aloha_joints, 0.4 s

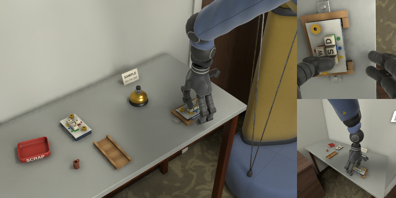R joints 100 15 134 129 44 -19 115, 323 -573 45, -3 -1 -100, 92 38 -3, 58, tips 0 -32 165, 15 48 176, -15 48 175. Torso joints 820. Camera 1291 -827 919, -77 7 -64, 9 100 0
[1.744, 0.266, 2.338, 2.259, 0.773, -0.325, 2.006, 0.38, 0.000, -0.032, 0.165, 0.015, 0.048, 0.176, -0.015, 0.048, 0.175, 0.820]

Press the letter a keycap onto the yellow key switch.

[1.765, 0.287, 2.317, 2.283, 0.799, -0.327, 1.955, 0.74, 0.000, -0.068, 0.177, 0.015, 0.060, 0.178, -0.015, 0.060, 0.178, 0.819]
